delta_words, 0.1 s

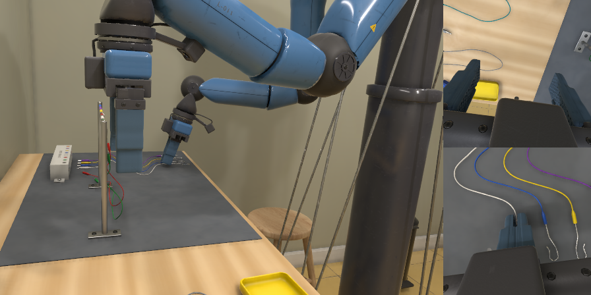R -143 296 1067, -30 95 -10, -35 -2 94, 3. L -115 120 459, 0 100 0, -33 0 94, 94. Base. Camera 319, 1 23 97, 100 -6 0

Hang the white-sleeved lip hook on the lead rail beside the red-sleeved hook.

R left 4 up 32 near 11 tipaway 3 ccw 3 tipleft 8 close 3 L right 0 B500500500
